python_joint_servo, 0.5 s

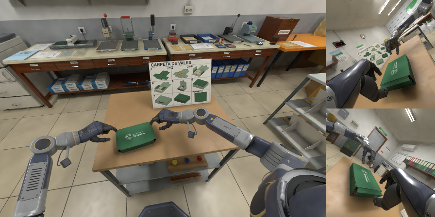R joints 54 58 -93 87 -53 39 104, 501 -32 74, 18 57 -80, 24 77 60, 27, tips 15 18 124, 15 76 125, 6 44 74, -10 40 66, -21 39 60. L joints 76 33 -65 92 97 -73 -69, 478 195 73, 29 -50 -82, -40 71 -58, 27, tips 15 -18 124, 15 -75 125, 6 -44 74, -10 -40 66, -22 -39 60. Torso joints 500. Base. Camera 114 -12 585, 70 -10 -70, -14 -99 0
right.servo_j([0.939, 1.017, -1.621, 1.521, -0.927, 0.679, 1.821])
right.gripper.move(0.027)
right.move_thumb(0.015, 0.018, 0.124)
right.move_index(0.015, 0.076, 0.125)
right.move_middle(0.006, 0.044, 0.074)
right.move_ring(-0.010, 0.040, 0.066)
right.move_little(-0.021, 0.039, 0.060)
left.servo_j([1.330, 0.571, -1.137, 1.604, 1.687, -1.283, -1.196])
left.gripper.move(0.027)
left.move_thumb(0.015, -0.018, 0.124)
left.move_index(0.015, -0.075, 0.125)
left.move_middle(0.006, -0.044, 0.074)
left.move_ring(-0.010, -0.040, 0.066)
left.move_little(-0.022, -0.039, 0.060)
torso.move(0.500)
base.move(0.000, 0.000, 0.000)

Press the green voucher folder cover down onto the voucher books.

right.servo_j([0.783, 0.964, -1.520, 1.282, -0.833, 0.899, 1.621])
left.servo_j([1.448, 0.430, -1.218, 1.639, 1.624, -1.267, -1.256])
left.gripper.move(0.026)
left.move_thumb(0.015, -0.019, 0.124)
left.move_little(-0.021, -0.039, 0.060)
base.move(0.000, 0.000, -0.001)
